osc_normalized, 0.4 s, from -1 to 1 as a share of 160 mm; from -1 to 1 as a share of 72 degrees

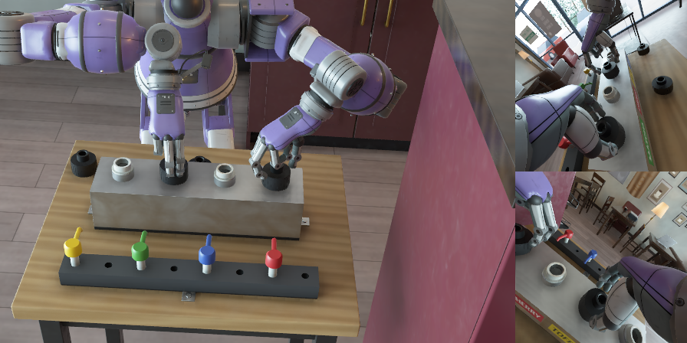R 495 -34 966, 0 0 -100, 100 0 0, 51, tips 12 14 124, 25 80 126, 7 81 125, -10 42 56. L 522 163 964, 0 0 -100, -29 96 0, 52, tips 19 -12 125, 23 -79 126, 6 -78 126, -10 -42 57. Base. Camera 1550 -22 1789, -77 11 -63, 10 99 5

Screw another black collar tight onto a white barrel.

[-0.048, 0.229, 0.197, -0.001, 0.001, 0.299, -0.50, 0.015, -0.054, 0.001, -0.006, 0.062, 0.000, 0.000, 0.053, 0.000, 0.000, -0.008, 0.049, 0.005, 0.033, 0.445, 0.000, 0.000, 0.116, -0.49, -0.017, 0.044, 0.000, 0.000, -0.067, 0.000, 0.007, -0.072, 0.000, 0.000, 0.006, 0.044, 0.000, 0.000, 0.000]
